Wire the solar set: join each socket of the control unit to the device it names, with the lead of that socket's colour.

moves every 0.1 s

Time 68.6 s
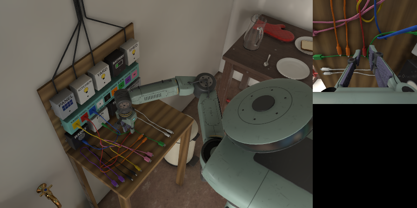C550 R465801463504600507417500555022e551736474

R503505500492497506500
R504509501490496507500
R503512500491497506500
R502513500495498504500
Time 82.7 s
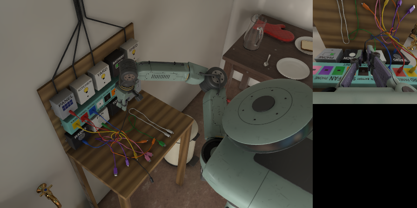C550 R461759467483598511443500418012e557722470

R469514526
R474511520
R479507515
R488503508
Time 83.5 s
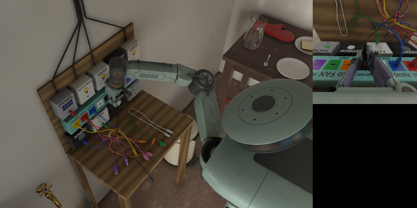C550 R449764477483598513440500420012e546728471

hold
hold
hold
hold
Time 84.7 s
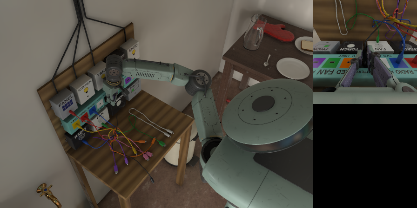C550 R446763479485598511439500421012e542728471

R495500504
R494500505
R493499506
R492499506
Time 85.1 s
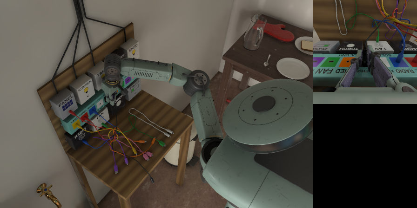C550 R446763479486599510439500421012e540728470

R493500507
R493500506
hold
hold
R493499507e500496499
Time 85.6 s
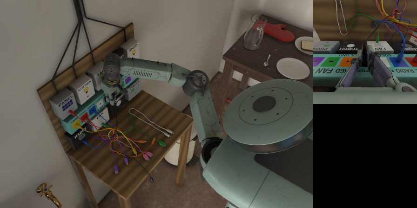C550 R445763479488599510439500421011e539728470

R493497507
R493496508
hold
R499501500500500500500
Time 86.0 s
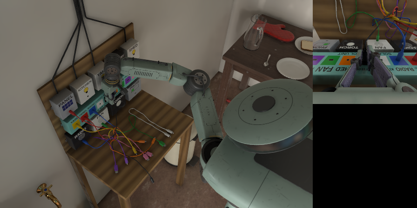C550 R445763480485598511439500421011e540727470

R500501500
hold
hold
hold
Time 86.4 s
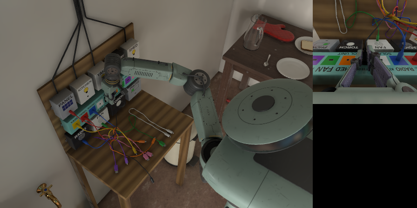C550 R445763480485598511439500421011e541727470

hold
R500501500499500499511
hold
hold
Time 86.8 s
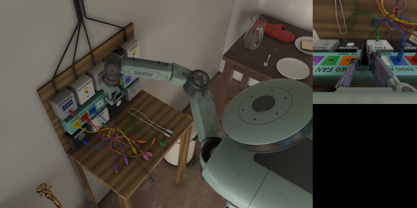C550 R445763480485598510439499421020e540727470

R500501500500500499500
R500500500
R502492498
R506483495500497500500
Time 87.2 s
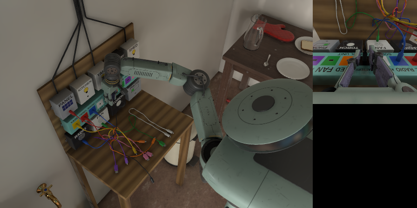C550 R445762479486598510439500421023e540727470

R517476485500486500500
R527475475500474499503e524493500
R535478467500463499500e530499502
R537484464500456499500e530506504
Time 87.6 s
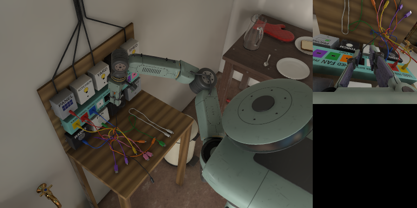C550 R455752470483598506468500405026e549725470

R534498467499454499500e525517507
R529510471499453499500e524514505
R525520475499453499500e520517505
R522525477500453499500e519512503
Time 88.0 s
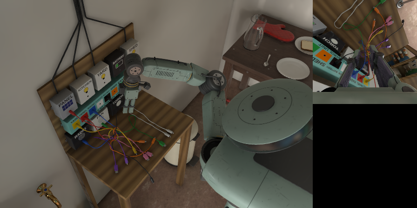C550 R466753460483598496524501403026e559730473

R519527479500454499500e513514503
R518527480500454499500e512511502
R517527480499454499500e509508501
R517527481499454500500e508505500
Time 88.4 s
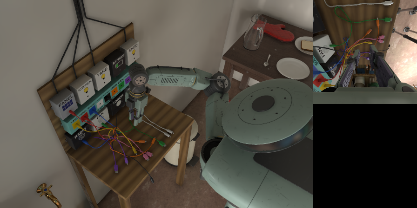C550 R475766450490599487583500444026e564735473

R516526481500454500500e505507501
R516526482500453500500e503506501
R517527481500453499500e501507502
R517526482500454499500e500503501
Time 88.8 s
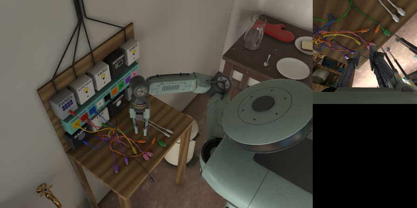C550 R481776443501599483600500505026e566737474

R517527481500453500500e498508502
R516526483500455500500e499503501
R516526483500454500500e497507502
R516526483500455500500e497503501
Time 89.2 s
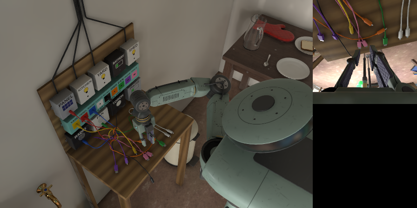C550 R488787435511599488575500566026e565739474

R514530485499460500500e497502500
R510532489500466500500e494506501
R500526498500478500500e492510503
R491515506
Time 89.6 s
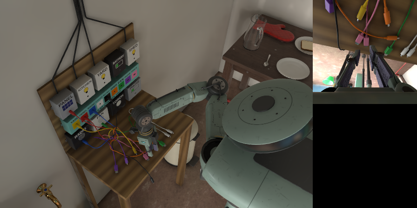C550 R492799431515599494537500593026e563742475

R490506508
hold
hold
hold
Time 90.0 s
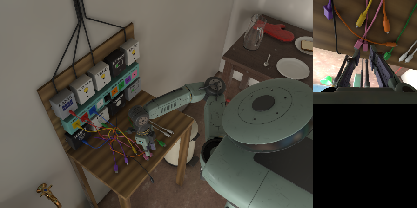C550 R490801433515599494536500593026e561743476

hold
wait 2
R505504499502501504500
R509510497503502508500
R509514497503502509500
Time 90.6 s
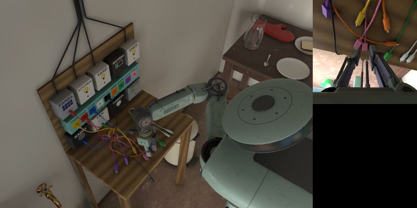C550 R491803432510599496537500593026e566745475

R506515498503502506500
R503515499501501503500
R502514500
hold
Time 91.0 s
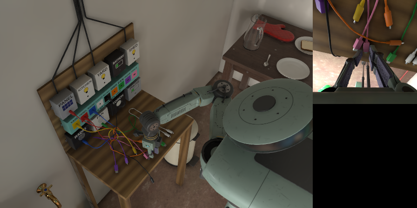C550 R493807432503600498539501592024e571748475

R499508500
hold
R499503500
hold
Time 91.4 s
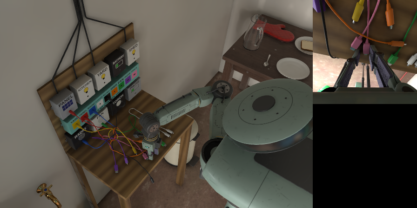C550 R493809432504600498539500592026e570749475

hold
R500502503500500500495e502497499
R501502505500500500475
hold
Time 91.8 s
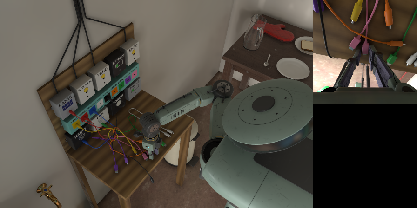C550 R494809432504600499539499592019e571748475

hold
hold
hold
hold
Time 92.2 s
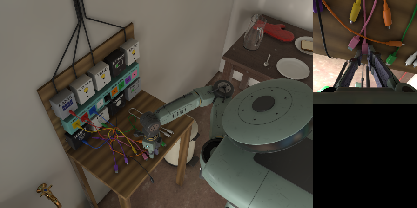C550 R494809433504600499539500592015e572748475

hold
hold
R502491501499499500500
R505483501500498500500
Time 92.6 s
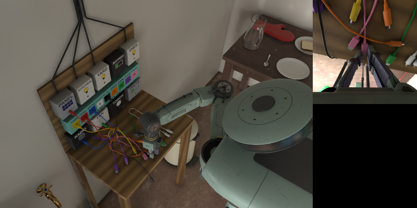C550 R494808433504600498539500592015e572748475

R514487502501495502500
R520499502502492504500
R516510503
R508515502500497501510
